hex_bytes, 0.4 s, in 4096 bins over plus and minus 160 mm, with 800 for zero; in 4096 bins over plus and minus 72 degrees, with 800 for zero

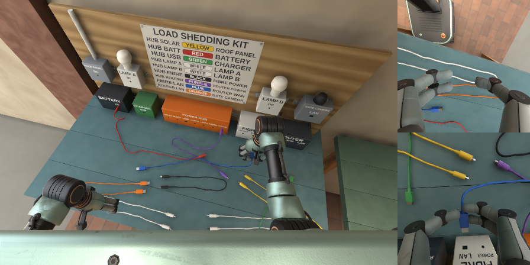R 214 751 333, -1 100 -2, -97 -1 25, 7, tips 0 -15 130, 12 6 130, -12 13 131. L -345 738 136, -1 100 0, -100 -1 0, 36, tips 0 27 130, 12 -26 131, -12 -26 130. Base. Head 0 58. Camera 817, 0 85 52, 100 1 0

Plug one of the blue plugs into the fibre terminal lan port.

8018247FC804800800FFF8008008008008008008008008007F882480F804801800B648008008008008008008008008007F97C57EF800800
